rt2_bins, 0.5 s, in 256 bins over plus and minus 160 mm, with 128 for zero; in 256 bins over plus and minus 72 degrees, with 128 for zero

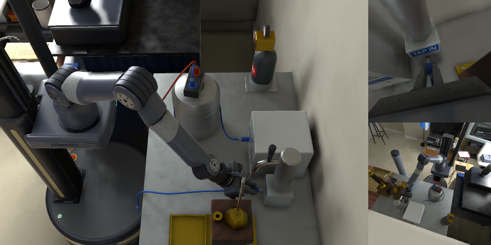R 689 -258 843, 71 1 -70, 1 -100 0, 16. Base. Camera 534 -818 2097, -6 55 -83, 100 4 -4

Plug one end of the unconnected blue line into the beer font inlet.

0 137 127 127 128 127 128 255 128 128 128
